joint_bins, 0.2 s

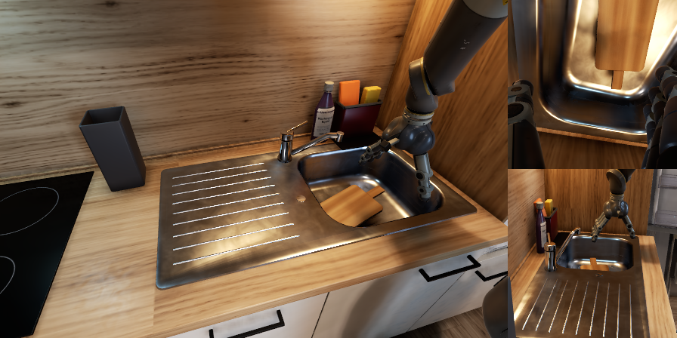R joints -43 38 -50 122 30 42 -57, 513 -26 961, 3 -10 -99, 98 21 1, 152, tips 0 -93 176, 30 91 178, 0 90 178, -30 90 178. Torso joints 841. Camera 83 497 1416, 76 -19 -62, -25 -97 -1

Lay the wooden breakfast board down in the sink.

done
